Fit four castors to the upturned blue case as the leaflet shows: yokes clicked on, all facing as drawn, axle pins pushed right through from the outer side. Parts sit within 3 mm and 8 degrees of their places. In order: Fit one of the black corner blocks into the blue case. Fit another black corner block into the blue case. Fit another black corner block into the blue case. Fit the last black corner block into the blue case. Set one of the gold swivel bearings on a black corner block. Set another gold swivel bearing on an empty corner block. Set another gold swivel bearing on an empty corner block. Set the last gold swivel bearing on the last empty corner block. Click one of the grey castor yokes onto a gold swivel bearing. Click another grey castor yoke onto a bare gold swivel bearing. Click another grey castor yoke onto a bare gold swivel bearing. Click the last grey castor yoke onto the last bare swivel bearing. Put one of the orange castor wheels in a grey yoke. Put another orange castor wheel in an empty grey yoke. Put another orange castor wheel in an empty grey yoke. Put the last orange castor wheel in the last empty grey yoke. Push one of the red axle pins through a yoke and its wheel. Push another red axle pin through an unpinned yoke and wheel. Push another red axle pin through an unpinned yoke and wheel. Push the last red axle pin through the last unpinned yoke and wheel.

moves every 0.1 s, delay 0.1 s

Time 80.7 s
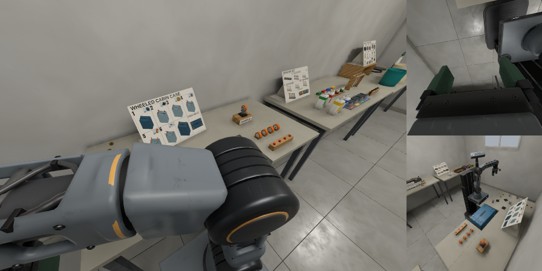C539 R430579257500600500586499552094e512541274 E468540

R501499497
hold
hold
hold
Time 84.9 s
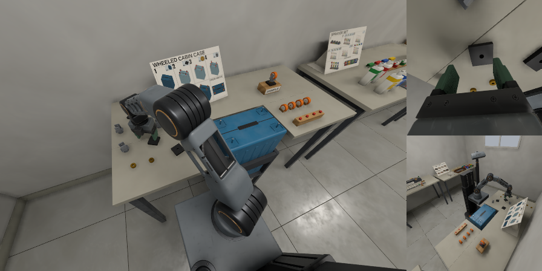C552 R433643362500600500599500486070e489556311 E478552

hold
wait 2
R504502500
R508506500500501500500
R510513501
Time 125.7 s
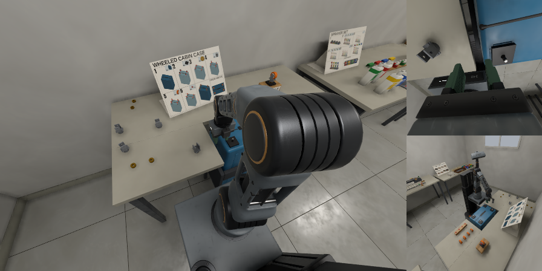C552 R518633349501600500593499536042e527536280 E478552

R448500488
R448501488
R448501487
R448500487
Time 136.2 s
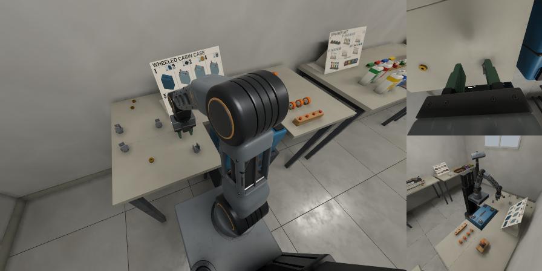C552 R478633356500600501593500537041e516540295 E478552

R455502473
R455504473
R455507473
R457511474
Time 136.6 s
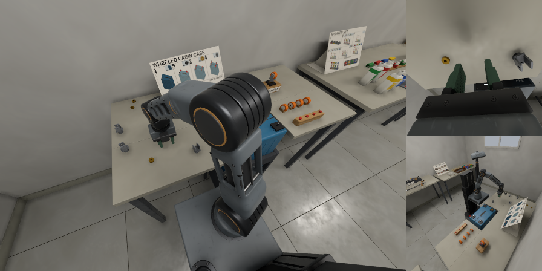C552 R458634344500600501593500536041e510541294 E478552

R464518478
R472524483
R484522491
R494516497
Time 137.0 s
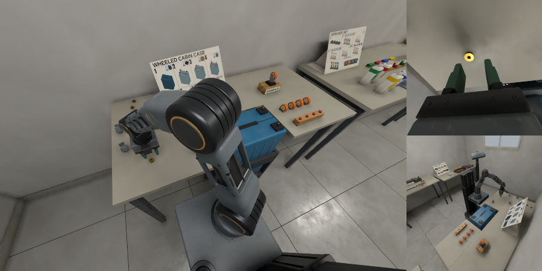C552 R442641335500600501593500536041e500544295 E478552

R499508500
hold
R500500500
hold
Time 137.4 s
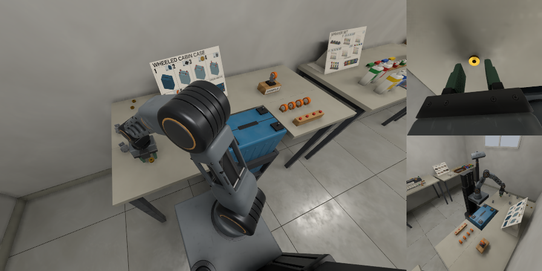C552 R440646334500600500593500537041e497545296 E478552

hold
R500503500
R500508501
R500513501
R500516501500500500460
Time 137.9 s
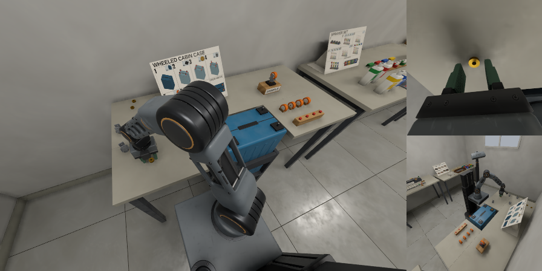C552 R440648334500600500593500537041e496546297 E478552

R500514500
R500509500
R500505500
hold
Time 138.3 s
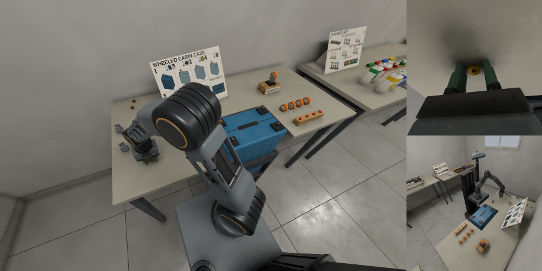C552 R440653334500600500593500537032e494548299 E478552

hold
hold
hold
R500494500
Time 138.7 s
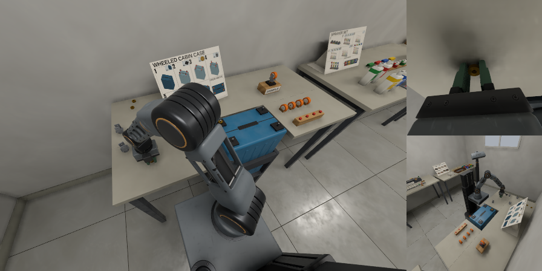C552 R440654334500600500593500537022e493548299 E478552

R500486500
R502475500
R505467501
R514463503
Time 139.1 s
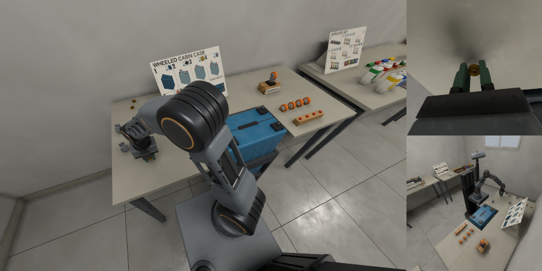C552 R441645334500600500593500537022e497546297 E478552

R523464505
R533473507
R542484509
R547493510
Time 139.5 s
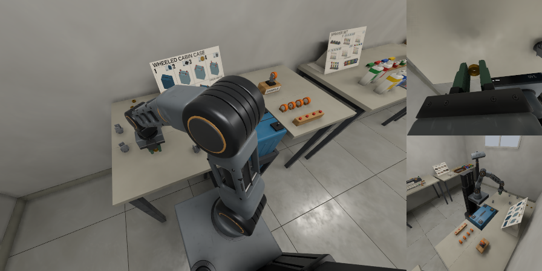C552 R455631337499600500593501536022e512539290 E478552

R549498511
R550500511
R551500511
R551500511
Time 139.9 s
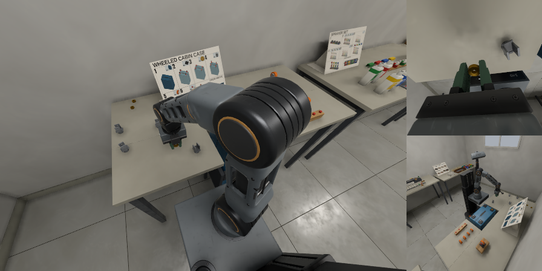C552 R474631341499600500593501536022e520537286 E478552

R551501511
R551501511
R551500511
R550500511
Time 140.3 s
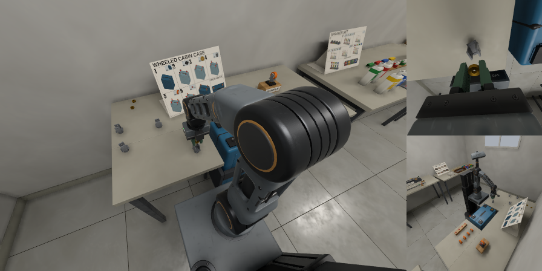C552 R497631346499600500593501536022e526537281 E478552

R550501511
R551501511
R550500511
R546500510
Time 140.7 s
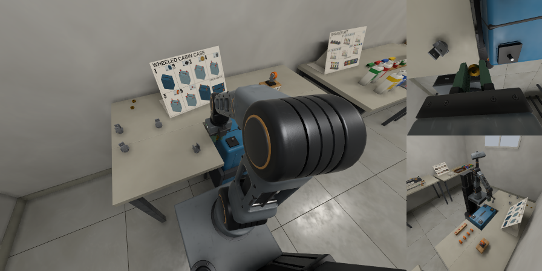C552 R519631350499600500593501536022e527536279 E478552

R540501509
R530501506
R518500504
R508500502
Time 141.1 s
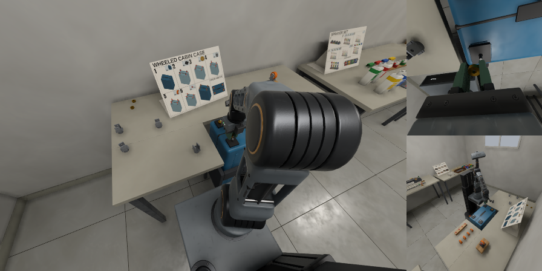C552 R534631353499600500593501536022e528537281 E478552

R503500501500500499500
hold
hold
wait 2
R501504501
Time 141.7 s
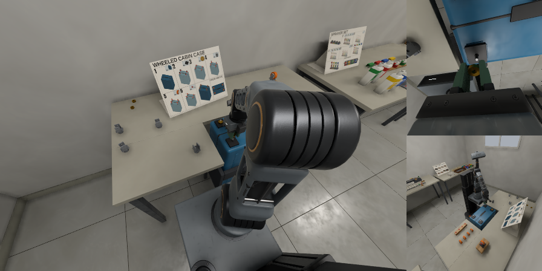C552 R535631353500600500593500536022e528537282 E478552

R503509501
R503513501
R502514501
R501513501
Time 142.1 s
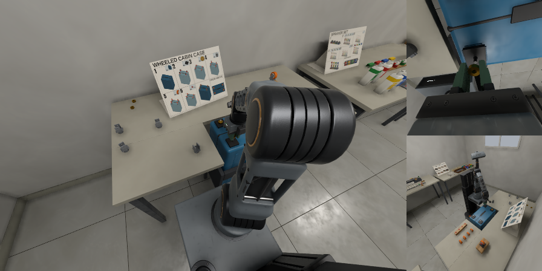C552 R536634354500600500593500537022e529537285 E478552

R501510500
R501511499
R500512499
R500510500
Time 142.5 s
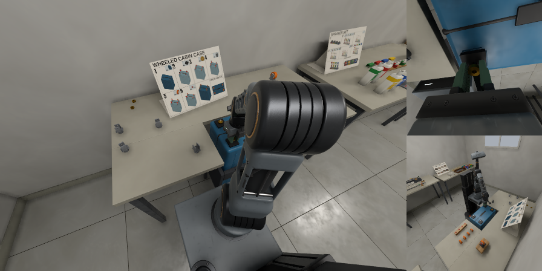C552 R537640354500600500593500536022e529537288 E478552

R500508500
R500505500
hold
hold
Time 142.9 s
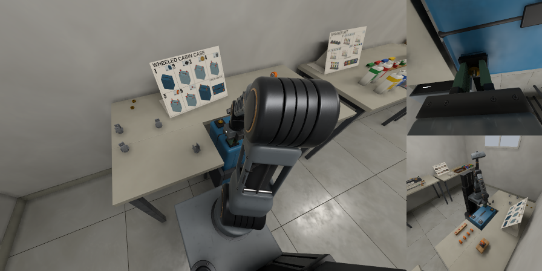C552 R537643354500600500593500536022e529538291 E478552

R500500500500500500518
hold
hold
hold
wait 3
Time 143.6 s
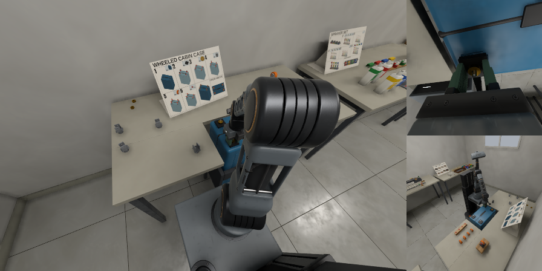C552 R537643354500600500593500536037e529538291 E478552

hold
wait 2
R500494500
R500486500500500500510
R500474500
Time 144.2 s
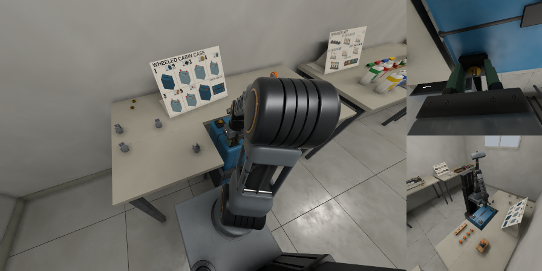C552 R537642354500600500593500536040e529538290 E478552

R499464501
R497458501
R495457501
R492456501
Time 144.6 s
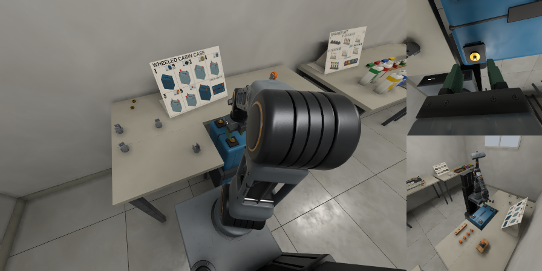C552 R536628354500600500593500536050e528536281 E478552

R487457501
R480462502
R475471503
R477483503
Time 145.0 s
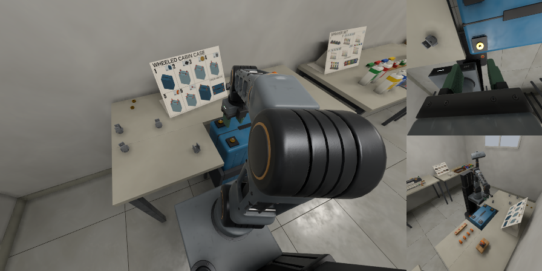C552 R530609354500600500593500536050e528536273 E478552

R483494502
R491499501
hold
hold
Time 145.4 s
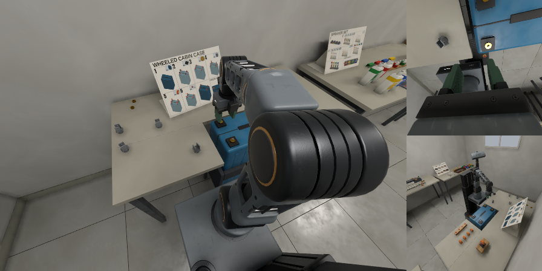C552 R523604355501600500593500536050e528536273 E478552

hold
hold
R500499501e500504499
Re500508498
Re500511497
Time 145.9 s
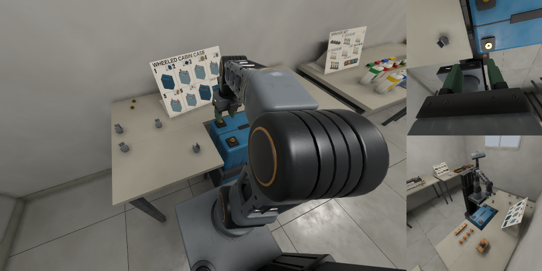C552 R523603355500600500593500536050e528537273 E478552

Re500513497
Re500516497
Re500519497
Re500520497
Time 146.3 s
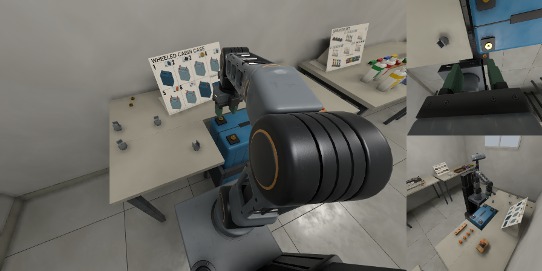C552 R523598355500600500593500536050e528537272 E478552

Re500520498
Re500519499
Re500518499
Re500517500
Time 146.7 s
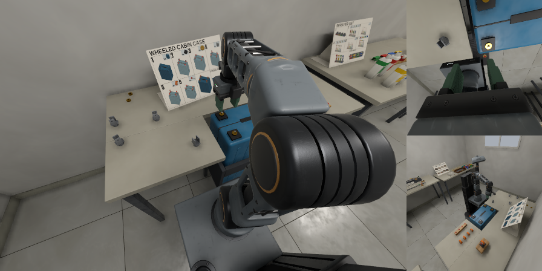C552 R523589355500600500593500536050e528537271 E478552

Re500514500
R500501500e500511500
Re500507500
hold
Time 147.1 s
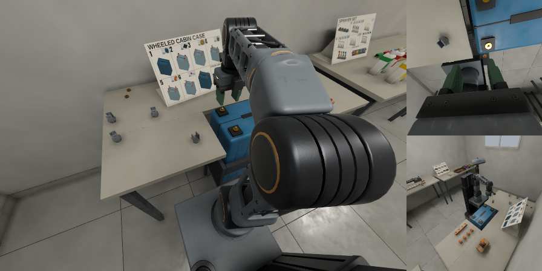C552 R523583355500600500593500536050e528537271 E478552

hold
hold
hold
R500501500
hold
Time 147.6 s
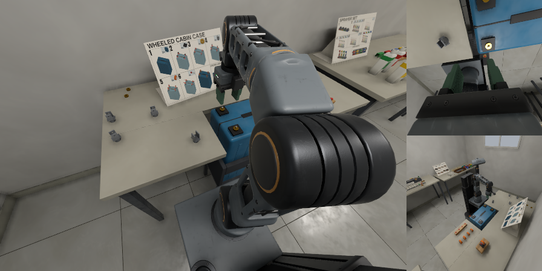C552 R523582355500600500593500536050e528537271 E478552

R500501500e500493499
Re500487499
Re500484499
Re500484500
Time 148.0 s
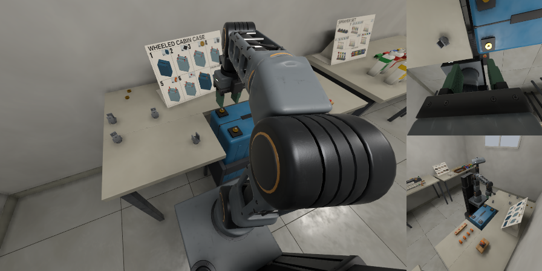C552 R523586355500600500593500536050e528537271 E478552

Re500482500
Re500480501
Re500480501
Re500481501
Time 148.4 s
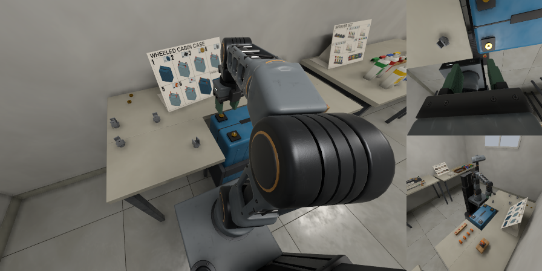C552 R523594355500600500593500536050e528538271 E478552

Re500482502
Re500483502
R500499500e500486502
Re500489501
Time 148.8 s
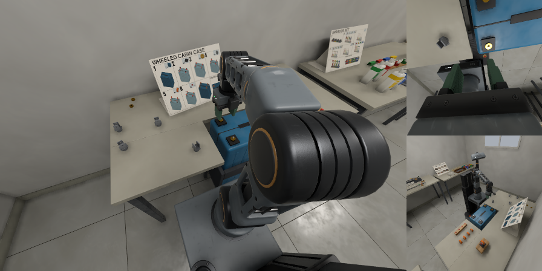C552 R523602355500600500593500536050e528537273 E478552

hold
hold
hold
hold
hold
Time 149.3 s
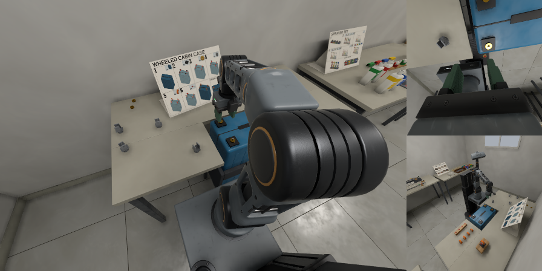C552 R523604355500600500593500536050e528536273 E478552

B500500501
B498500505
B496500513
B493500520
B490500527
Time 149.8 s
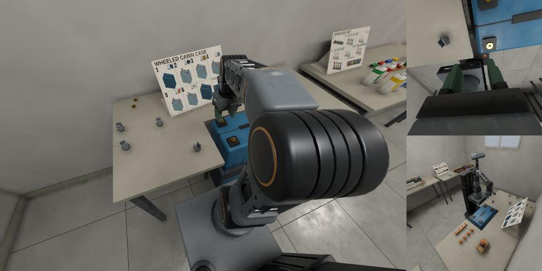C552 R523604355500600500593500536050e528536273 E478552

B487500533
B484500539
B482499546
B480499552
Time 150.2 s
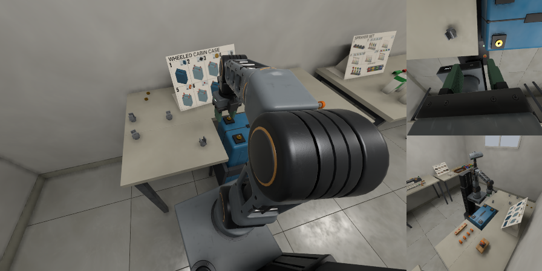C552 R523604355500600500593500536050e528536273 E478552

R499500500 B478499557
B477499561
B475499567
B474498572
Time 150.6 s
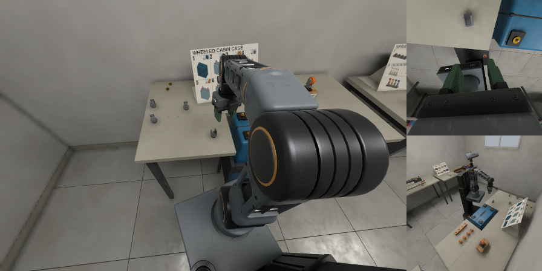C552 R523604355500600500593500536050e528536273 E478552

B473498575
B472498576
B471498577
B471498580
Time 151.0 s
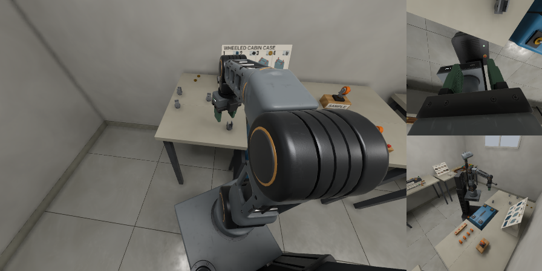C552 R523604355500600500593500536050e528536273 E478552

B471498580
B471498579
B471498578
B472498576
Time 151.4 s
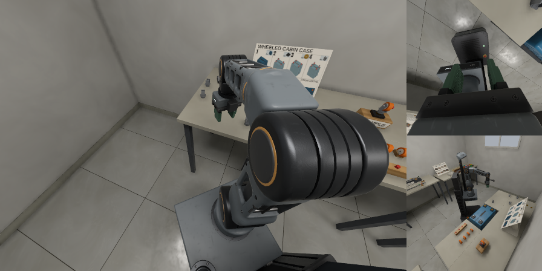C552 R523604355500600500593500536050e528536273 E478552

B474498573
B475498569
B476498565
B478498560
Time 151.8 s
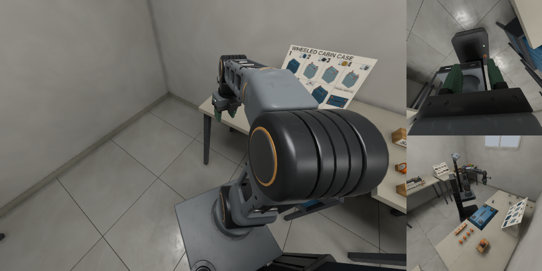C552 R523604355500600500593500536050e528536273 E478552

B480498554
B483499548
B485499542
B487499537
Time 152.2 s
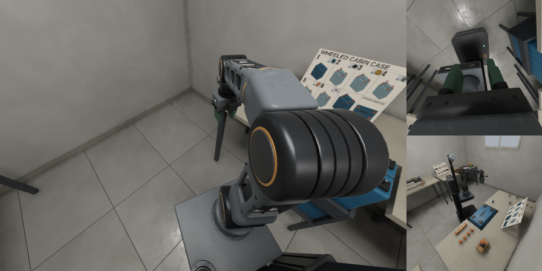C552 R523604355500600500593500536050e528536273 E478552

B490499530
R501500500 B492499522
B495499515
B498499508
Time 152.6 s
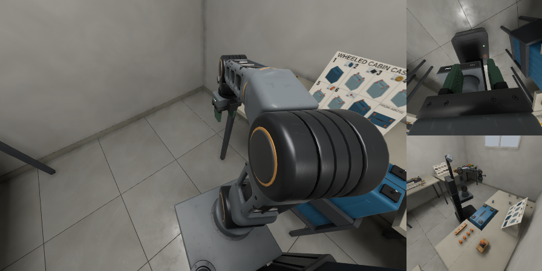C552 R523604355500600500593500536050e528536273 E478552

R500500501 B506499507
B517499514
B530500528
B542501542
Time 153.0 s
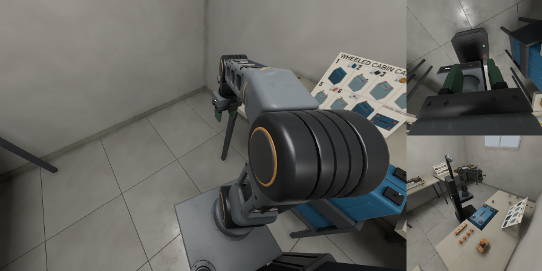C552 R523604355500600500593500536050e528536273 E478552

B552502548
B558503551
B560504553
R499500500 B560504551
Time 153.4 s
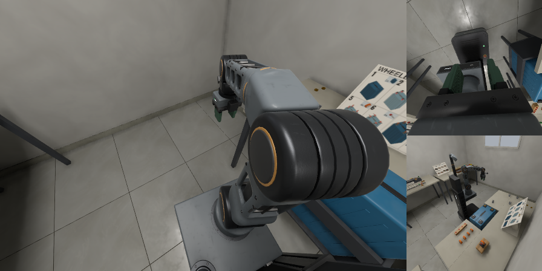C552 R523604355500600500593500536050e528536273 E478552

R499500500 B556504545
B549503538
B539503529
B526502520
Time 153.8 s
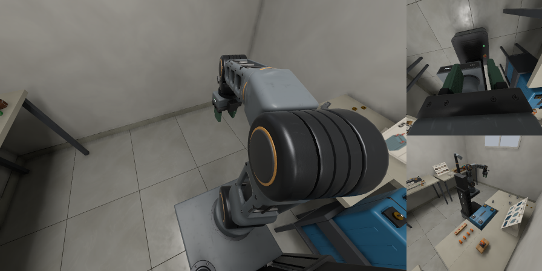C552 R523604355500600500593500536050e528536273 E478552

B512502509
R502499498
hold
hold
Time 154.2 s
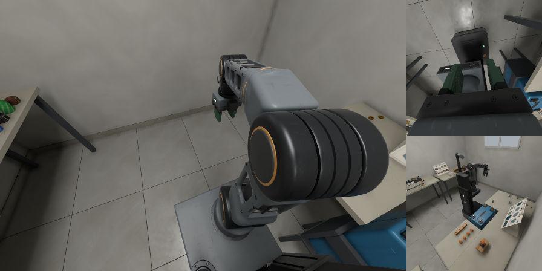C552 R523604355500600500593500536050e528536273 E478552

hold
hold
hold
B500500500
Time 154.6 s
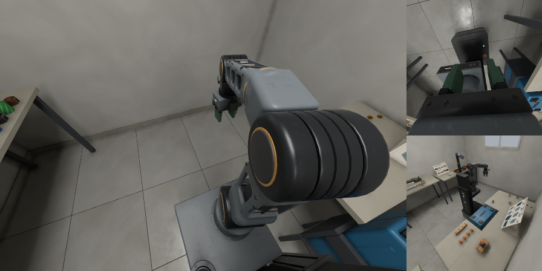C552 R523604355500600500593500536050e528536273 E478552

B501500498
B502500493
B504500485
B507500478
